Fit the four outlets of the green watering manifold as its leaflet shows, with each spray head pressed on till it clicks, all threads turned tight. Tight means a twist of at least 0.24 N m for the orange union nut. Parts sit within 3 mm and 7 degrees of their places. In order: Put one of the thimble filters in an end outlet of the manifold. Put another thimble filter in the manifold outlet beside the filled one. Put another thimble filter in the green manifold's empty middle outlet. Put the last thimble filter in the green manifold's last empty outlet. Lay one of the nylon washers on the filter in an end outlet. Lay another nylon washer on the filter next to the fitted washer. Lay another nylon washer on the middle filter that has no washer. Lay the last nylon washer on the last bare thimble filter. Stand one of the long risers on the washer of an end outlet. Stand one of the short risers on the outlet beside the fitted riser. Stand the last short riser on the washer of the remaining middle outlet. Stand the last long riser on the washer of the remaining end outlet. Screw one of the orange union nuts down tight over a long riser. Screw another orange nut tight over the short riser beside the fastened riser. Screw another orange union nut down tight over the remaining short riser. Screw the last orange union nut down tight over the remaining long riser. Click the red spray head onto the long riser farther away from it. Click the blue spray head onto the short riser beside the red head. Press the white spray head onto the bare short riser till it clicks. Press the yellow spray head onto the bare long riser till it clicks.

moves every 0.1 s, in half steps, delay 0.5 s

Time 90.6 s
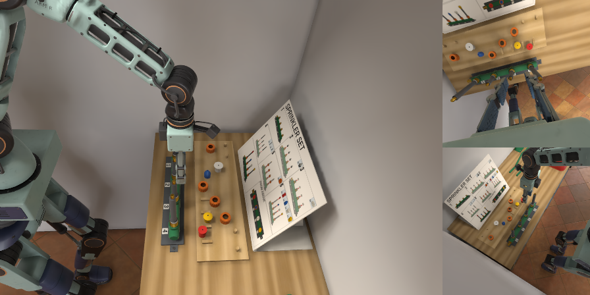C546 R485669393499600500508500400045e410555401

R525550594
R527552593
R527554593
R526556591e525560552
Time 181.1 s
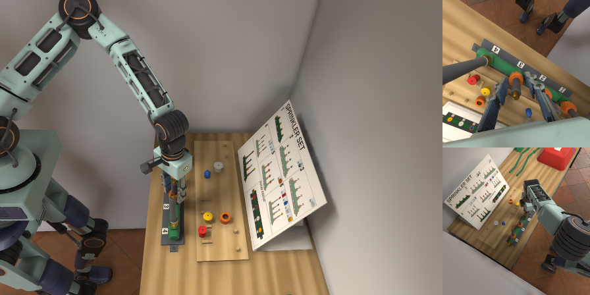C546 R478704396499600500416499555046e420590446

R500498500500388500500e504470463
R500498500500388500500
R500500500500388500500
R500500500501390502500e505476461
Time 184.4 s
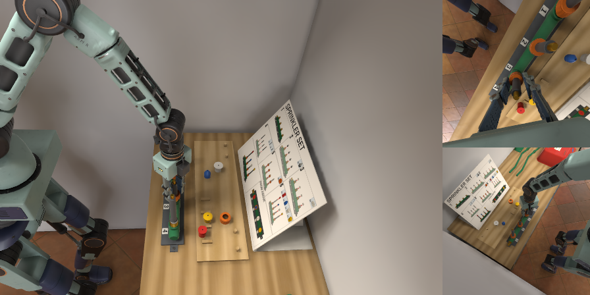C546 R478704396500600499563501578034e425564400

R501500502500612500500e495514544
R501500502498612501500
R501500502498612501500
R500500500500612500500
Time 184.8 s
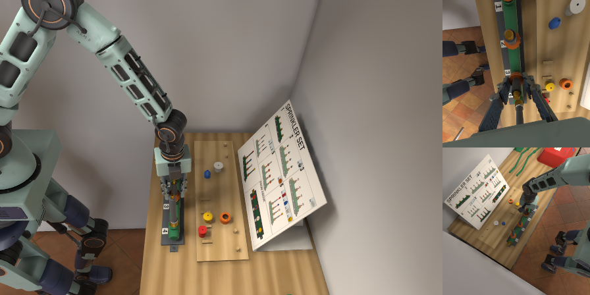C546 R478704396499600500599501514034e425565407

R500500500499612498500e494522546
R500500500500612500500
R500500500498610501500
R500500500498612501500e495528544
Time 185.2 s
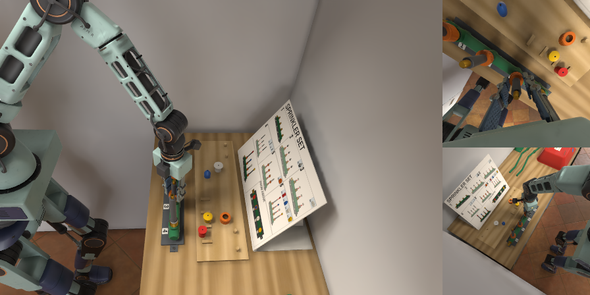C546 R478704396499600500576501435034e424568416

R500500500498612501500
R500500500498612501500e495532544
R500500500498612501500
R500502500498612501500
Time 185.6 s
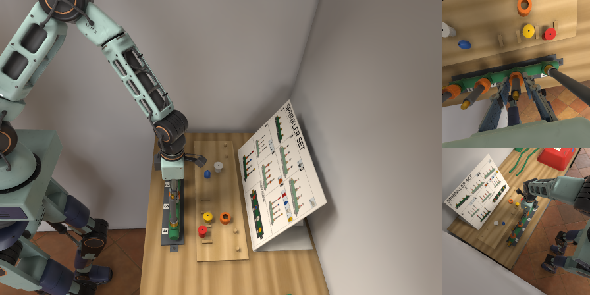C546 R478704396499600500502500400034e423572425

R500502500498612501500e496538541
R500502500498612501500
R500502500497612503500
R500502500499612503500e498538531
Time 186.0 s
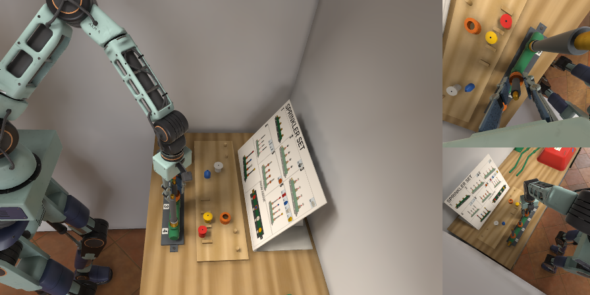C546 R478704396500600501427500432034e422578434

R500502500498612501500
R499502498498612501500e498536527
R499502498500612500500
R499502498500612500500e499534522
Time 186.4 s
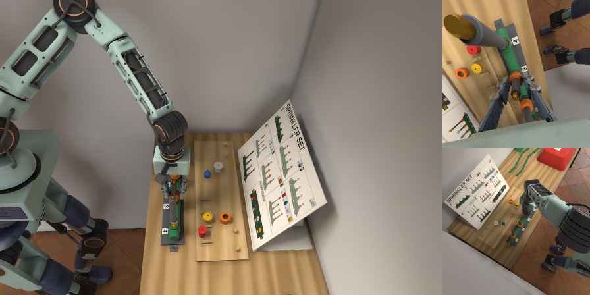C546 R478704397500600500401500511034e421585442

R499502498498612501500
R500502500498606501500
R500502500498566501500
Re499512507
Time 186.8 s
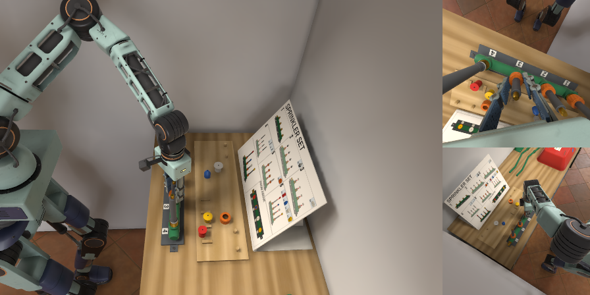C546 R478704397500600500442500582034e420593448

hold
hold
R500502500498500501511
hold
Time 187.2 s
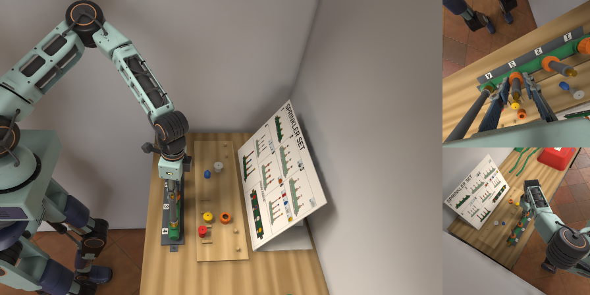C546 R478704396500600500521500598034e420599452

R500500500
hold
R499498498500492500500
R500500500500452500500
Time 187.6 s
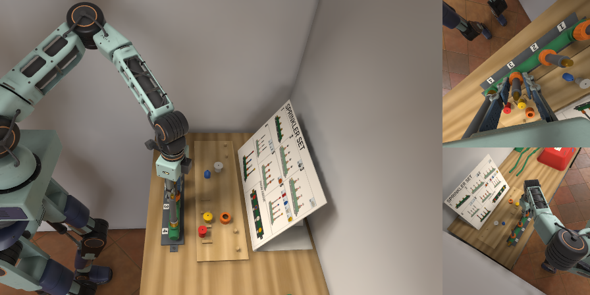C546 R478704396500600500530500595034e420600452

R500500500500410500500e503478486
R500500500502392499500
R500500500502390499500e503472481
R500500500500388500500
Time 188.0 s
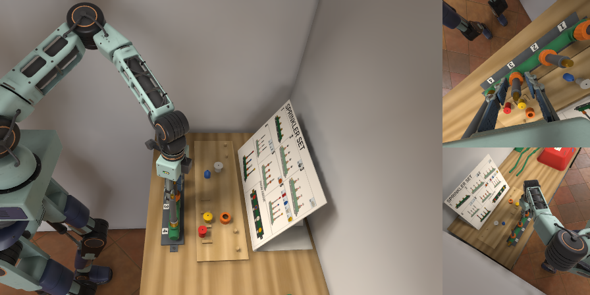C546 R478704397499600500530501595045e420600453

R500500500500386500500
R500498500500386500500e502468475
R500498500501388502500
R500500500501388502500
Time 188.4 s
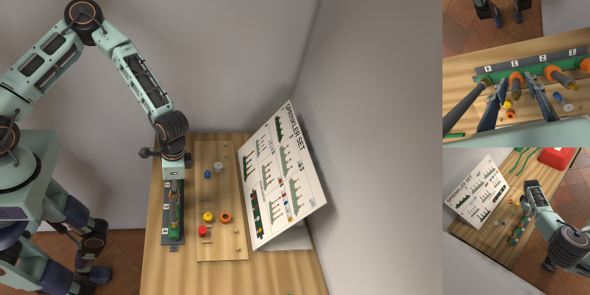C546 R478704396500600500476500597045e420595450

R500500500500388500500e503468471
R500498500502388499500
R498498501502388499500e503470466
R502500499500388500500
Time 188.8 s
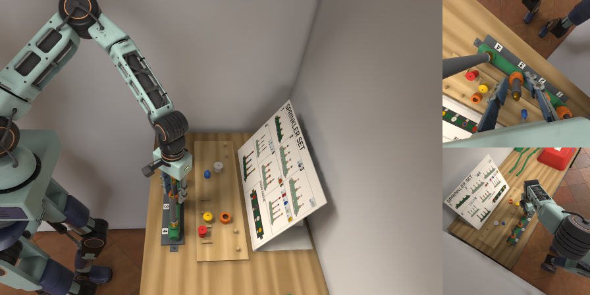C546 R478704396500600500411500545045e420589445

R500500500500388500500
R500500500500390500500
R500500500500390500500e504476463
R500500500500388500500
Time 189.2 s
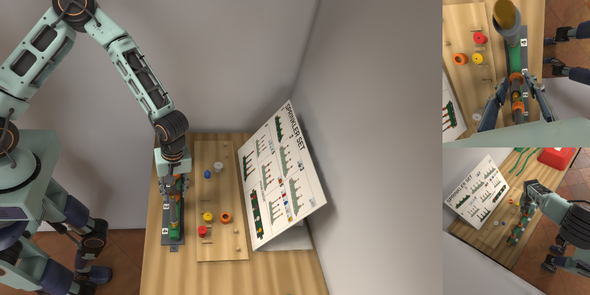C546 R478704397499600500407499463045e421581438

R500498500501388502500
R500498500501388502500e505480461
R500500500500388500500
R500500500500390500500
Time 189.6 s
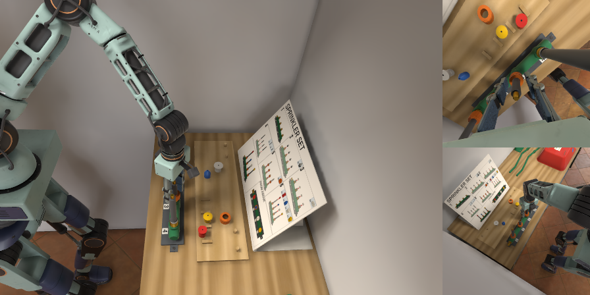C546 R478704396500600500476500403045e422574427

R500498500502390499500e505484461
R500500500502390499500
R500500500500388500500
R500500500500388500500
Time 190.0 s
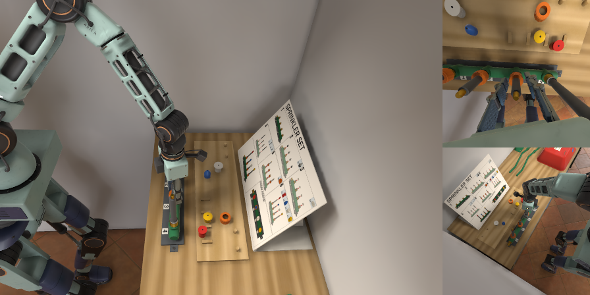C546 R478704396499600500557500418045e423569418

R500500500500390500500e504492463
R500500500500388500500
R501500502500396500500
R500500500500436500500
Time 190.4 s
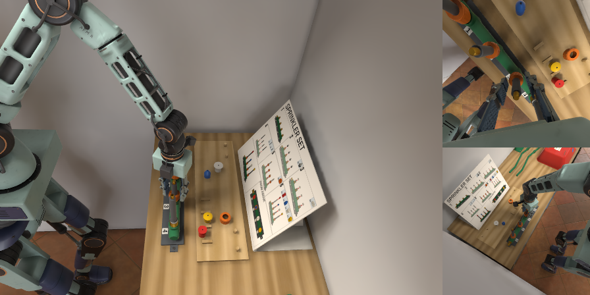C546 R478704397500600500597500478045e424566412

hold
hold
hold
R500500500501500502460
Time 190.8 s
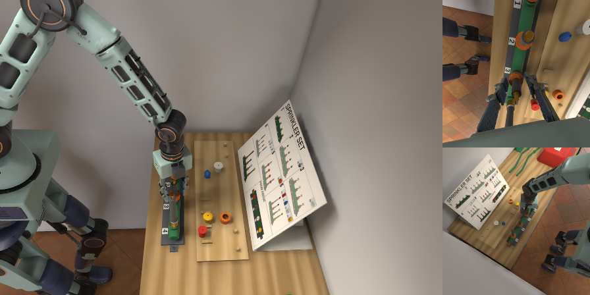C546 R478704397500600499581501559045e425564403

R500500500501500502460
R500500500500500500460
R501500502500500500465
hold
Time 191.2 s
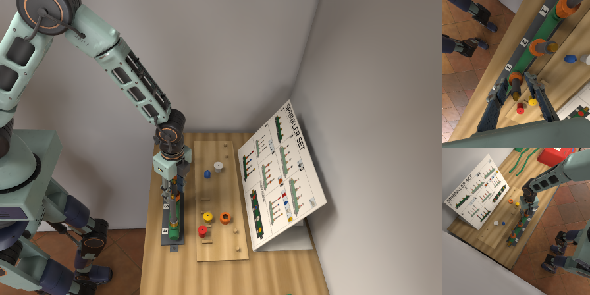C546 R478704397500600499561501579045e425564400

hold
R500500500500508500500
R500500500500546500500e496502521
R500500500500590500500
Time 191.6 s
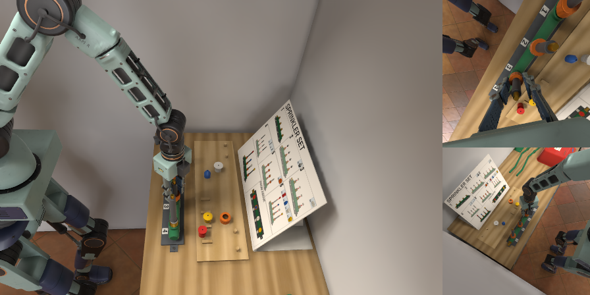C546 R478704396499600500561501579034e426564400

R501500502499610498500
R501500502499612498500
R501500502500612500500e495512544
R500500500500612500500
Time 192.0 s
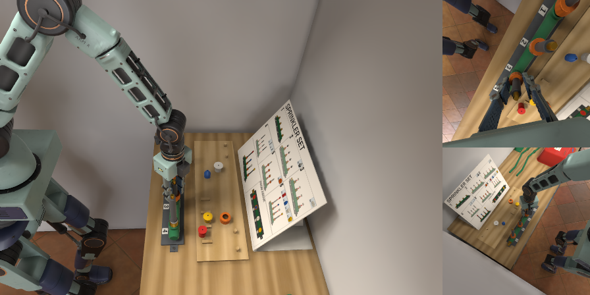C546 R478704396499600500566501575034e426564400

R500500500498612501500
R500500500498612501500e496516545
R501500502498612501500
R501500502498610501500
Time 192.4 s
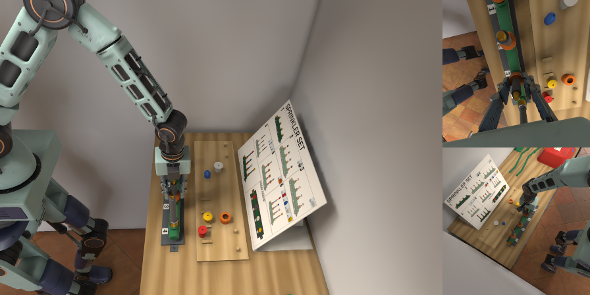C546 R478704396499600500600501504034e425565407

R500500500498612501500e494522546
R500500500500612500500
R500500500500612500500e494526546
R500500500498612501500
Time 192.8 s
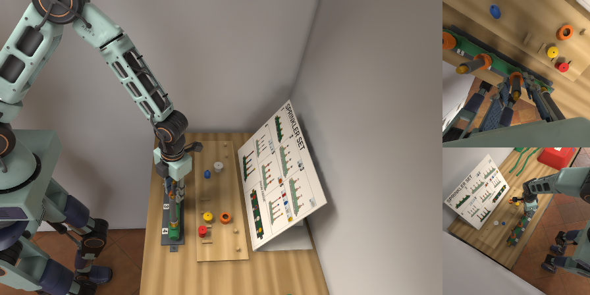C546 R478704396499600500569501427034e424568417

R500500500498612501500
R500500500498612501500
R500500500498612501500e495534544
R500500500498612501500
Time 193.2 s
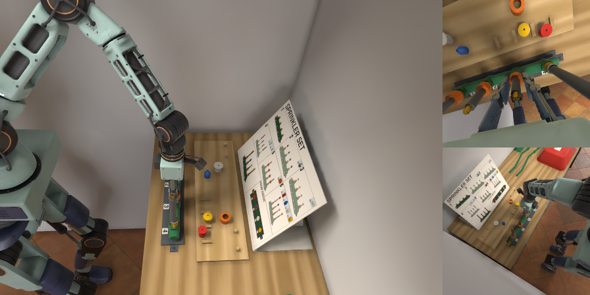C546 R478704396499600500492500400034e423573425

R500500500496612502500
R500500500496612502500e494538537
R500502500498610501500
R500502500498612501500e496538532
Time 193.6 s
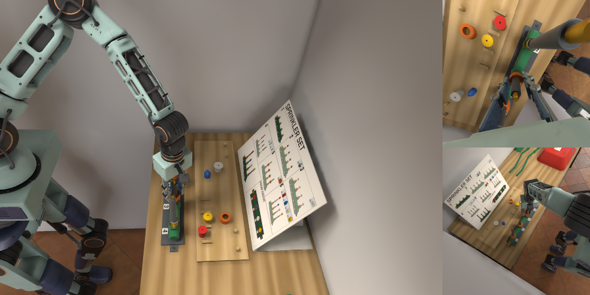C546 R478704396499600501420500441034e422578434

R500502500498612501500
R500502500498614501500e498536527
R500502500498614501500
R500502500500618500500e499536522
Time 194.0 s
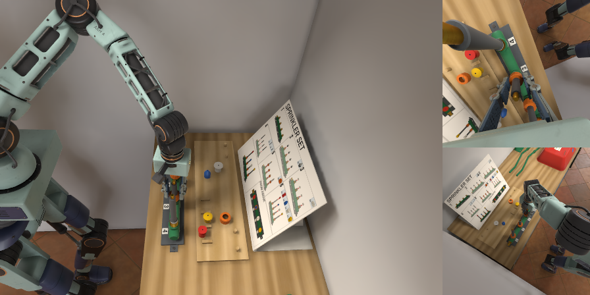C546 R478704396500600500402500521034e421586442

R497502499500616500500
R497502499499608498500e496530517
R500502500498570501500
R500500500498526501500
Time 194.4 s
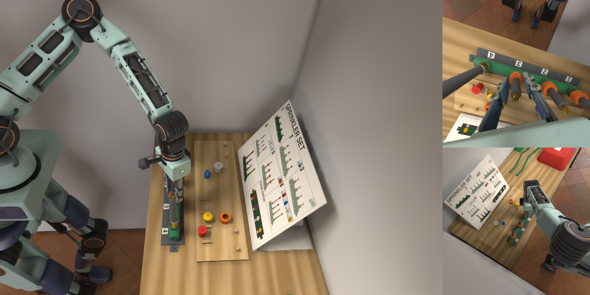C546 R478704397499600500449500586035e420593448

hold
hold
R500500500500504500512
hold
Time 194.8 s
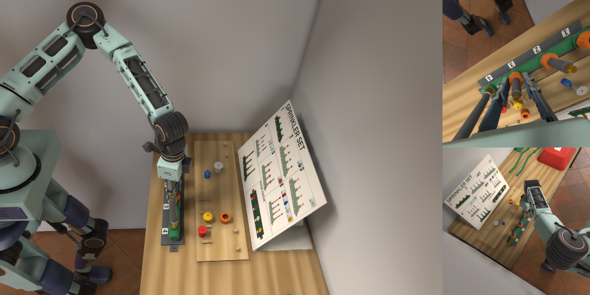C546 R478704396500600500525500597035e420600452

hold
hold
R500496500
R500478500
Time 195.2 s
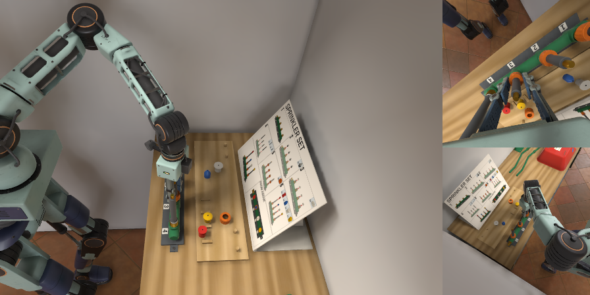C546 R478704397499600500529500596034e420601453

R500452500
R502422499500494500500
R508406499500482500500e477454488
R519416494501450502500e492456477
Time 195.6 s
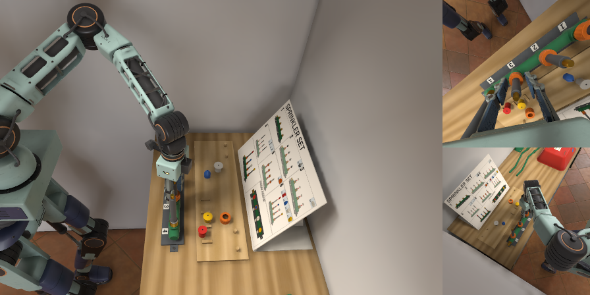C546 R478704397499600500530500595046e420601453

R533440490501418502500e509458466
R543466488500400500500e521464458
R543490488500396500500e527472458
R544506490500396500500e532482458
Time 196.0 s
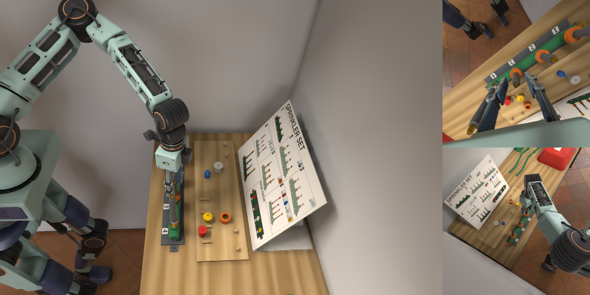C546 R479692397500600500527500596046e417595452

R545514489500394500500e534488457
R543520488502396499500e535492459
R543522488502394499500e535494459
R544528490502394499500e535498461
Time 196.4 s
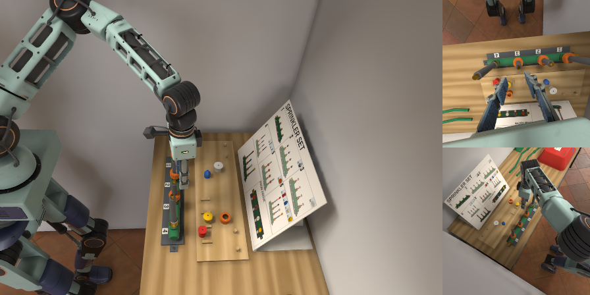C546 R487680394499600500457500590046e419585443

R542532491502396499500e535504461
R544534490501396497500e537508460
R543536488501396497500e537512460
R543540488502394499500
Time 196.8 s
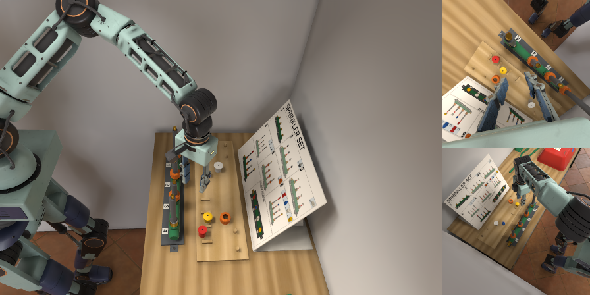C546 R495684392499600500409499541046e425583436

R544544490502394499500
R544546490501396497500
R541546489501398497500e537528464
R537546490501408497500
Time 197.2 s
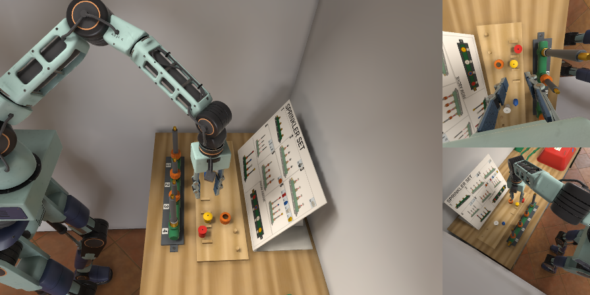C546 R505691390499600500407499464046e433584427

R532544493499424498500
R518534497500454500500
R507524497502482499500
R502512499501496497500
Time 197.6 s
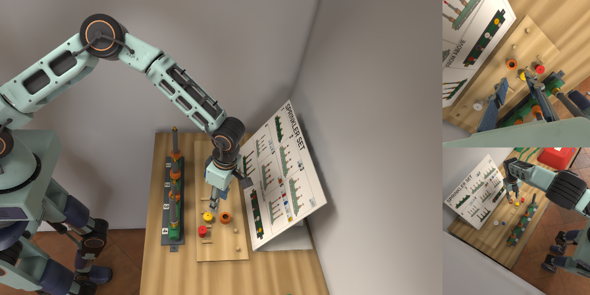C546 R514701387499600500461500408046e442589417

hold
R499502503
hold
hold
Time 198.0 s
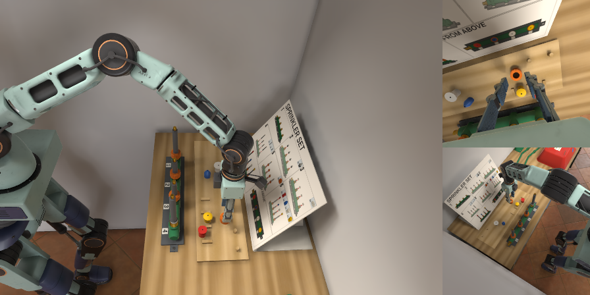C546 R520709386498600500507500400046e448595411

hold
R500516500
R500532500
R499534498
R501522497
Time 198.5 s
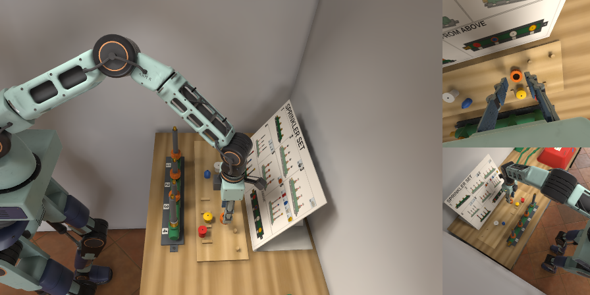C546 R520711386499600500507500400046e449596411

R500512500
R501506502
hold
R500500500500500500460
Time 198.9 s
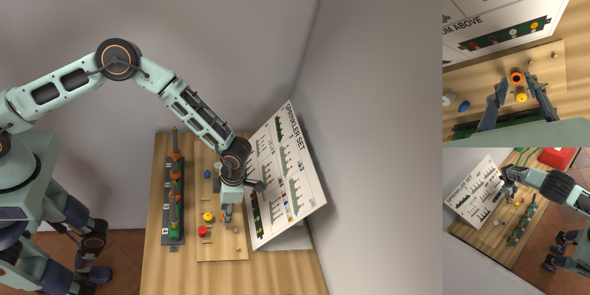C546 R520715386499600500507500400046e450598411

R500500500500500500460
R500500500500500500460
R500500500500500500461
hold
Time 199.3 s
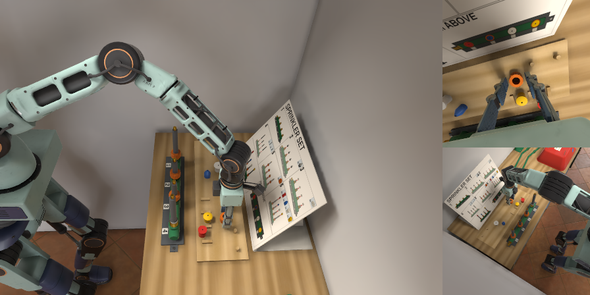C546 R520717386499600500507500400046e451599410

hold
hold
hold
R500482500500498500500
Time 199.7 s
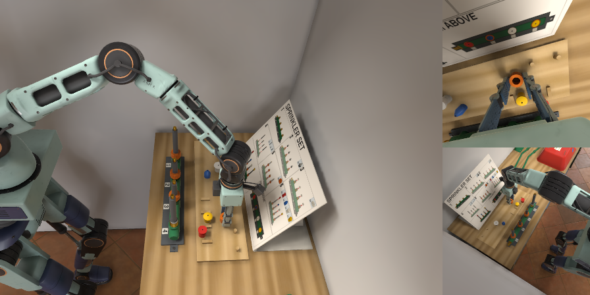C546 R520717386499600500507500400034e451600410

R496460500500494500500
R482436495500476500500
R470422491500454500500e465436495
R458410488501436502500
R450408485499424503500
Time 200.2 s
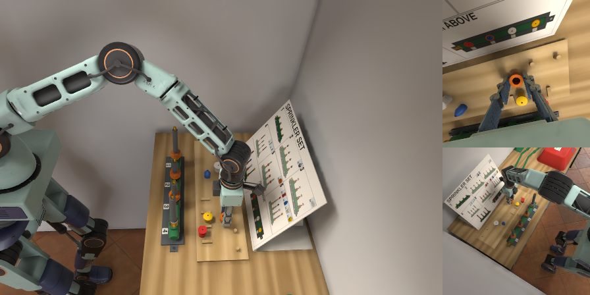C546 R520717386499600500507500400034e451600410

R446410482499416503500
R442410481499412503500
R439412480501408502500
R439412480501404502500e428432464
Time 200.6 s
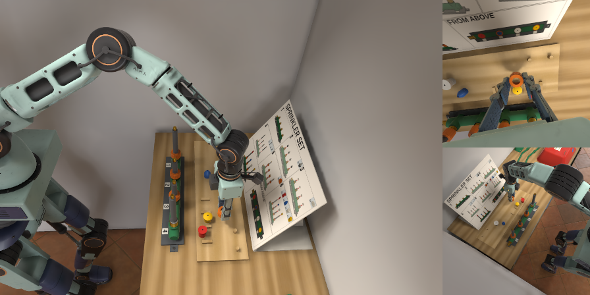C546 R515703384500600500532500405034e443585409

R437418479499402503500
R435424480499400503500
R434438478499400503500
R439456479499404503500
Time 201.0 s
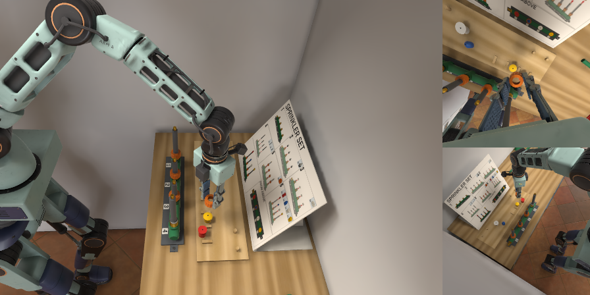C546 R505685381500600500577500436034e432571403

R452492486501424502500
R467524490501446502500
R484548494499472503500
R495558498498490501500
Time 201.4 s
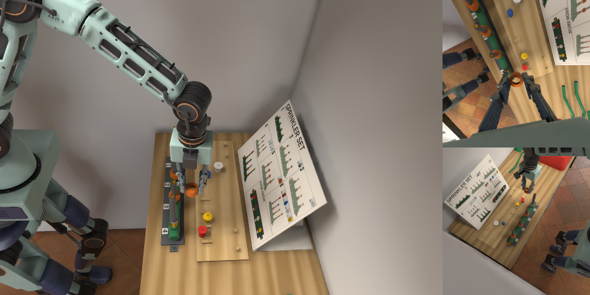C546 R491667377500600500600500504034e415556395

R498544501500498500500
R500524500
R500510500
R500506500
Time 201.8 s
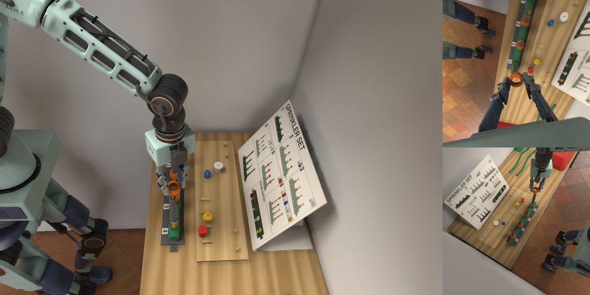C546 R480665374500600500581500558034e406551389

hold
hold
R500500500
hold
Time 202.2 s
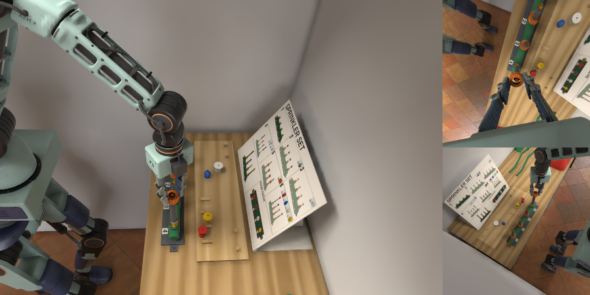C546 R479674374499600500579501562034e410553389

hold
R501504502
R502508504
R501512502e506504508
R500514500
hold
R500502500
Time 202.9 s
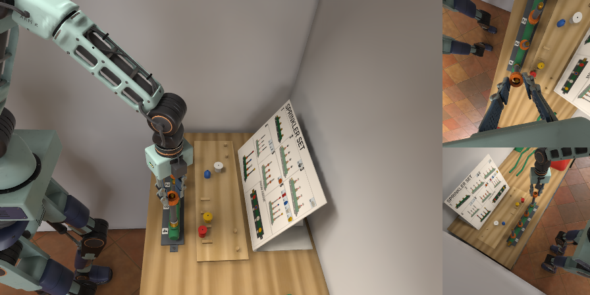C546 R479675374499600500579501562034e411553389

hold
hold
R500518500
R500536500
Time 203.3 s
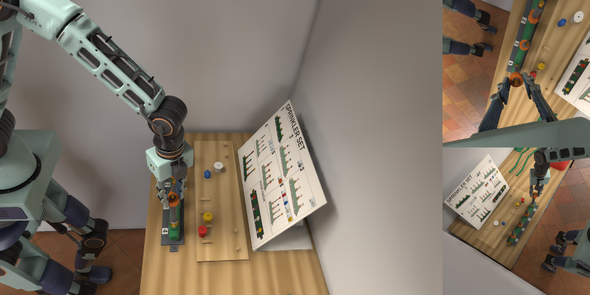C546 R479677374499600500579501562034e412554390

R501554502
R501566502
R500572500
R500566500
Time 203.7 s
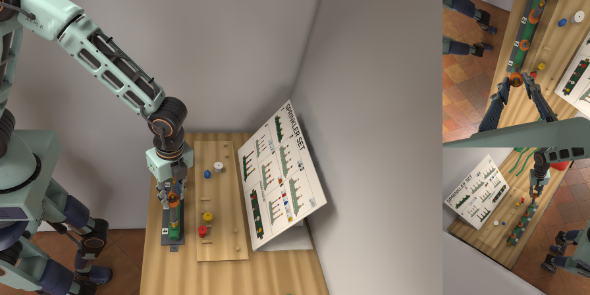C546 R479678374499600500579501562034e412554390

R500552500
R500538500
R500528500
R500520500499508498500e512510508
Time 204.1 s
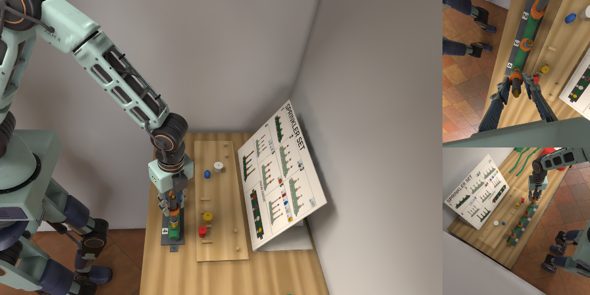C546 R479690374499600500579501562034e419558391

R500510500499546498500e507508521
R501504502501588497500e504506529
R501504502502610499500
R501504502500614500500
